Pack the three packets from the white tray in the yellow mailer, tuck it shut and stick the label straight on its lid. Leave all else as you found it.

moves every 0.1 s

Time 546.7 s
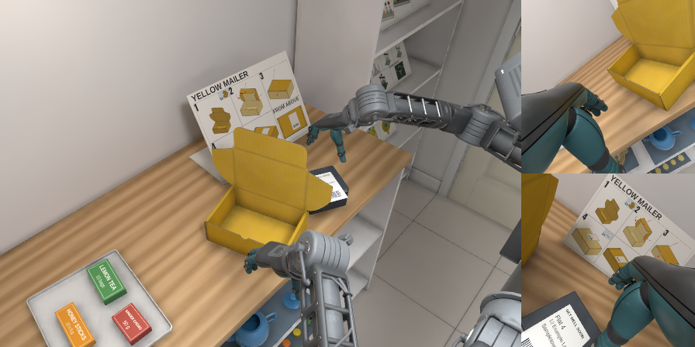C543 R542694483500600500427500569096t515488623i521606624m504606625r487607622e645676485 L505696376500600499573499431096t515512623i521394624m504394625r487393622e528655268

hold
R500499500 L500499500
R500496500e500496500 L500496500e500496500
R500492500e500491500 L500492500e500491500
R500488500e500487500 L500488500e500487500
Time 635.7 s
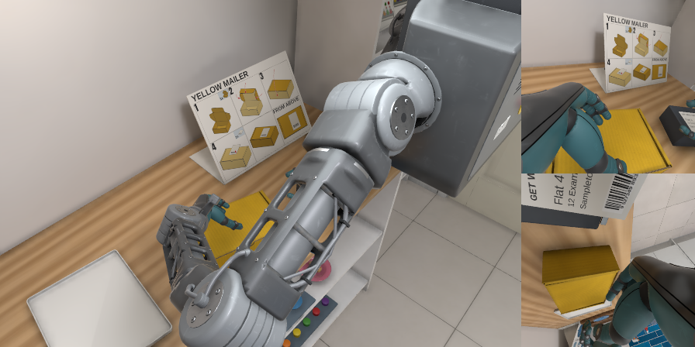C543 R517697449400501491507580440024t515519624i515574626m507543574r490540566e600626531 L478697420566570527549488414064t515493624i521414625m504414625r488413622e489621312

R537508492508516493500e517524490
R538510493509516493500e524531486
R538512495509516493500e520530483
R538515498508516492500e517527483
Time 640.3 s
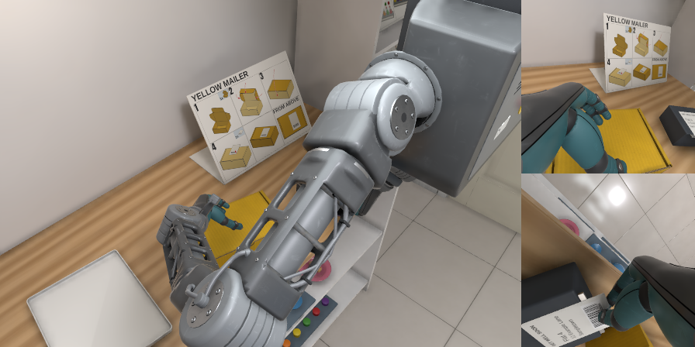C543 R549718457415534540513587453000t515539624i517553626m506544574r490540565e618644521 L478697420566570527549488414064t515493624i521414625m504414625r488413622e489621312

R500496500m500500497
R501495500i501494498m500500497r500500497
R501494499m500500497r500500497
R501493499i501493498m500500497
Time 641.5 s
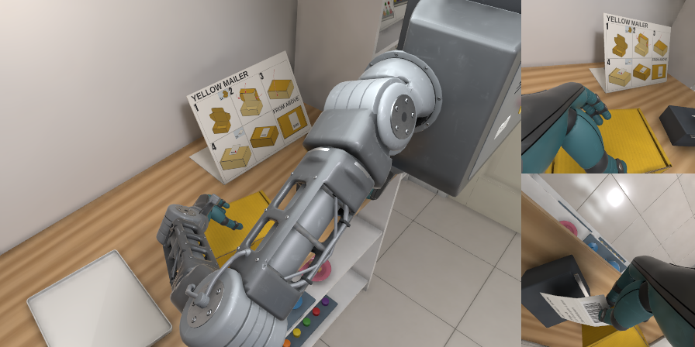C543 R553701455415535540514587453000t516540624i518551625m506545563r490542556e621640525 L478697420566570527549488414064t515493624i521414625m504414625r488413622e489621312

Rr500501499
R499500500
hold
R495499495500499501500 L502497500500504502500t500487500i500513500m500512500r500512500
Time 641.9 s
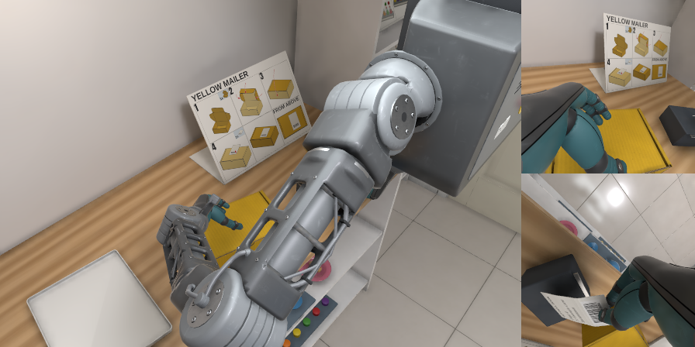C543 R553700455415534540513587453000t516540624i518551625m506545563r490543556e621640525 L478697420566570527549488413062t515492624i521414625m504415625r488414622e489621312

R486497486500496503500 L506492500501510505500
R478495479499494504500 L506488502501515508500t500488500i500512500m500512500r500512500
R473494477498493505500e473507492 L504487505501517509500t500490500i500512500m500512500r500512500
R469493479498492505500 L500487508502517509500t500491500i500511500m500511500r500512500
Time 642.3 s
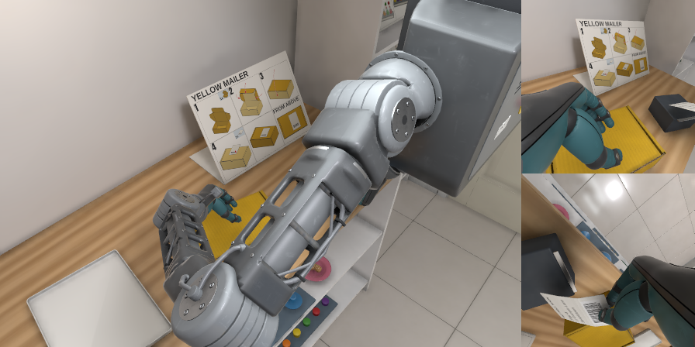C543 R543698446410529531512587453000t516540624i518551625m506545563r490543556e613643522 L480693421562577514530494405029t515476624i521433625m504432625r488432622e487620313

R466492482498492504500 L496488511503517509500t500491500i500505500m500505500r500506500
R464492485498492503500 L494490514503517509500t500497500i500503500m500503500r500503500
R463492488498492502500 L493491516503517509500t500497500m500502500
R461491492497493501500 L493493517504516509500t500496498i500504499
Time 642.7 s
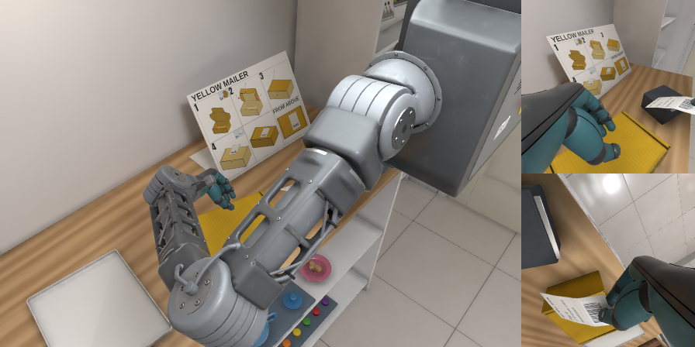C543 R530695440406526521513587452000t516540624i518551625m506545563r490543556e601642520 L477689426554584504508500400019t515471624i521437625m504437625r488436622e484626320

R459492495497494500500 L493496518504516510500t500498500i500501500
R459494496498495499500 L494498518504515511500t500495499i500503499m500502499
R459497495499497498500 L494500519504515511500t501491498i499505499m500503499
R460500493500499497500 L497504519504515511500t500501500i500499500m500499500
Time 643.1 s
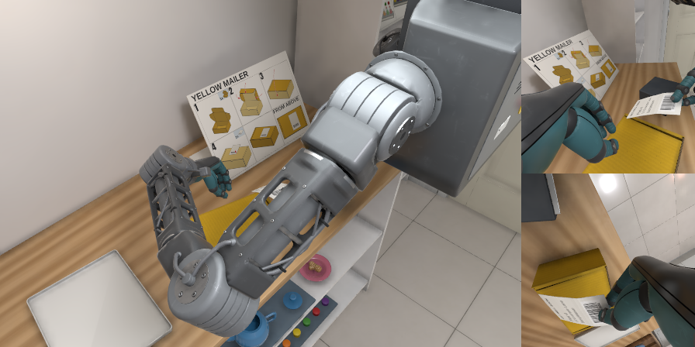C543 R510692437405528514518585450000t516540624i518551625m506545563r490543556e589638518 L474689434539592498481506402007t516463623i521442624m504440624r488437622e481633329

R462503490501501497500 L499506520504515511500m500498501
R465507486502503496500 L502509519504514512500t499506502
R469510483504504496500t502510496i501490496 L505513518504514513500
R474511482504505496500t502511496i501489495 L509517517504513513500
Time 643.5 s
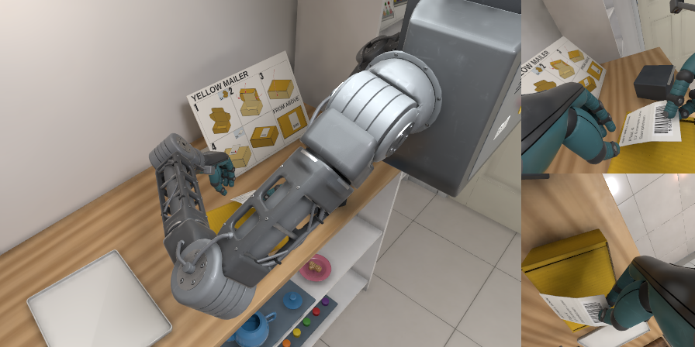C543 R496695432407532519520586453000t516540624i518551625m506545563r490543556e576639508 L474693441524597497462506408016t515469624i521438625m504437625r488437622e480639338

R480512481504505497500t501512495i501488495 L512520517504513513500
R487509485504504498500 L511517513503510511500
R495504492502502499500t502512496i502489496 L506508506
hold
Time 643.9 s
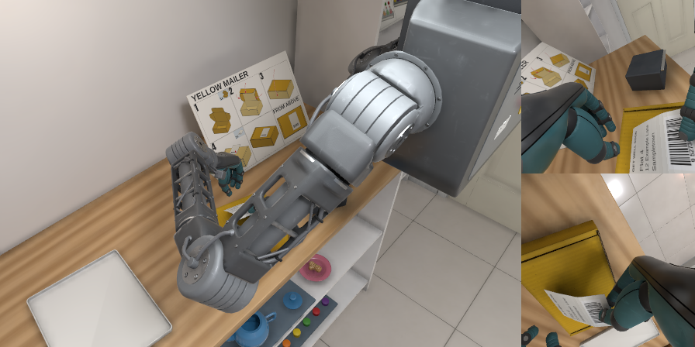C543 R491699426410534526520587456000t516540624i517551625m506545563r490543556e569641498 L477699447509600499449503414016t515469625i521438625m504437625r488437622e481643343

L500500500500500500500
hold
R500505501 L501503499
R500515502500499500500 L503509496
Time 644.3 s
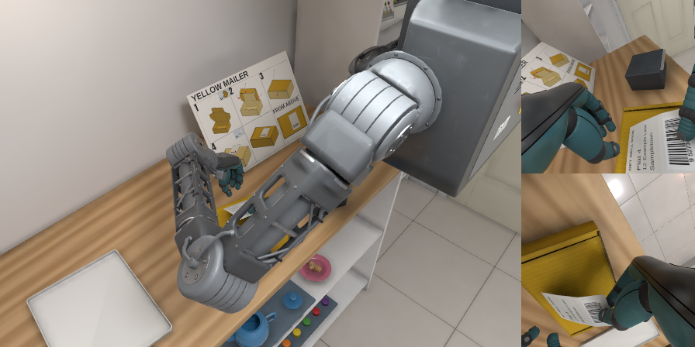C543 R491699426410534526520587456000t516541624i517551625m506545563r490543556e570641498 L477700446509600498449503414016t515469625i521438625m504437625r488437622e481643343

R500522502500498499500 L504514493
R500522502 L505516492
R499519500500499500500 L505516493
R500515499 L504517494
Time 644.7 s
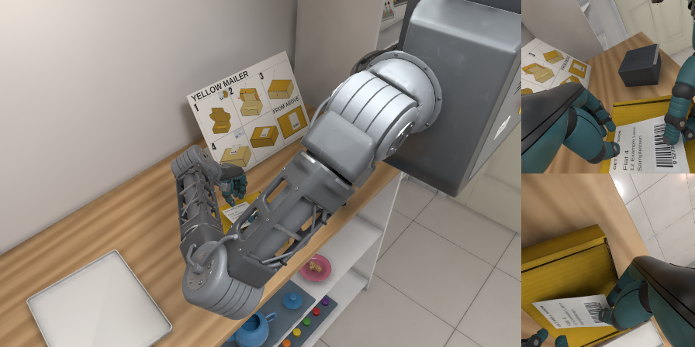C543 R490708427409535524522587456000t516541624i517551625m506545563r490543556e571644496 L479706444509600499449503414016t515469625i521438625m504437625r488437622e483644341

R501510500 L503518495
L503517497
L502515498
L501513498
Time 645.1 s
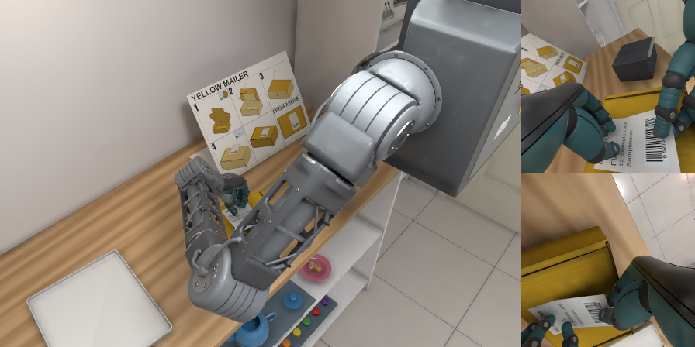C543 R491711427409535524522587456000t516541624i517551625m506545563r490543556e571644496 L480714442509600498449503414016t515469625i521438625m504437625r488437622e485645341

L501509498500499500500
L501506499
hold
hold
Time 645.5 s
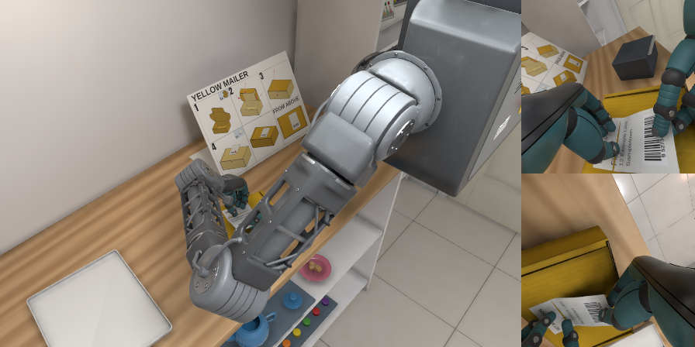C543 R490711427409535524522587456000t516541624i517551625m506545563r490543556e571644496 L480714442509600499449504414016t515469624i521438625m504438625r488437622e485646341

Rt500496500i500499500
Rt500492501i500499500
Rt501490502i500501500
Rt500489502i500501500
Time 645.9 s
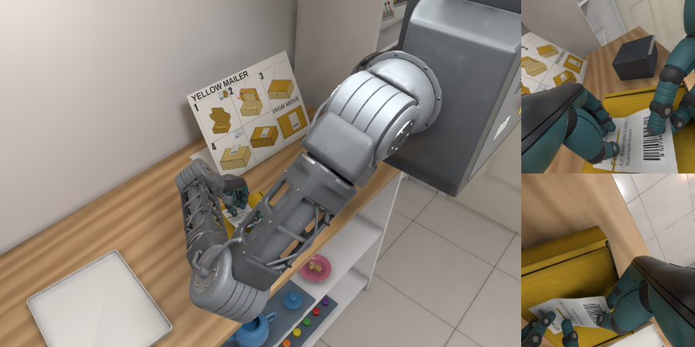C543 R490711427409535524522587456000t516532625i517549625m506545563r490543556e571644496 L480714442509600499449504414016t515469624i521438625m504438625r488437622e485646341

Rt499491501 Lt501501500
Rt498493500
Rt498494500 Lm501500501
Rt498494500 L501505498
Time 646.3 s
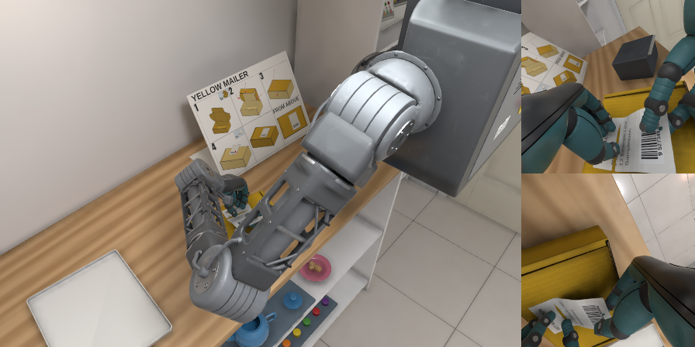C543 R490711427409535524522587456008t514522626i517547624m506545563r490543556e571644496 L480714442509600499449504414016t515469624i521438625m504438625r488437622e485646341

Rt498493499 Lt501500500
Rt499494499
Rt499493499
Rt499493499 Lm499499501
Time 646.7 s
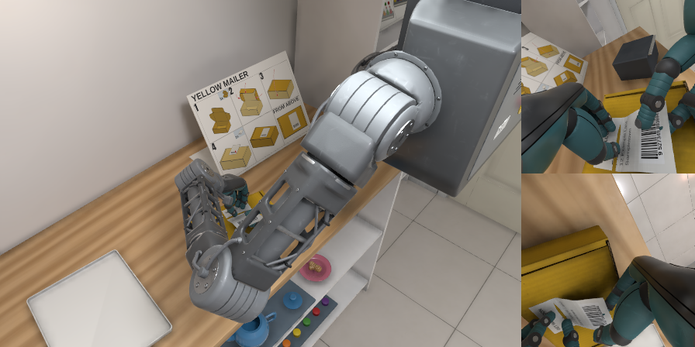C543 R490711427409535524522587456017t513514625i517547624m506545563r490543556e571644496 L480714442509600499449504414016t515469624i521438625m505438625r488437622e485646340

hold
R501500498t500498500
R502500497
R502500497t500501500
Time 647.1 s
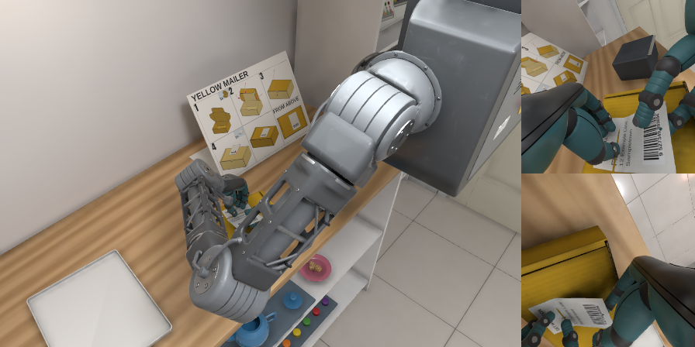C543 R491711427409535524522587456020t512511625i517547624m506545563r490543556e571645495 L480714442509600499449504414016t515469624i521438625m504438625r488437622e485646340

R502500496
R503500496
hold
R503499496
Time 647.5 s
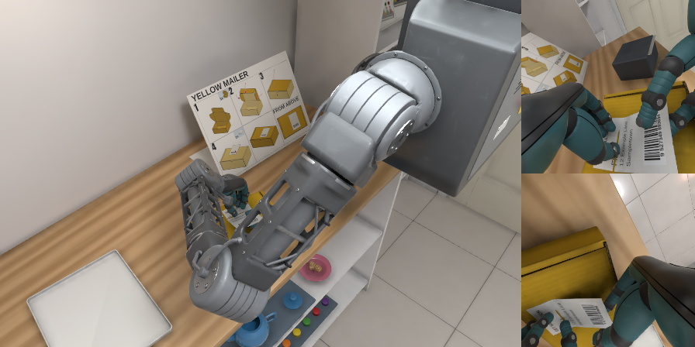C543 R491711426409535524522587456019t512512625i517548624m506545563r490543556e571645495 L480714442509600499449504414016t515469624i521438625m504438625r488437622e485646340

R503499495 Lt501499501m500498502
R503499494
R504499493e503505496
R508498486e508512491
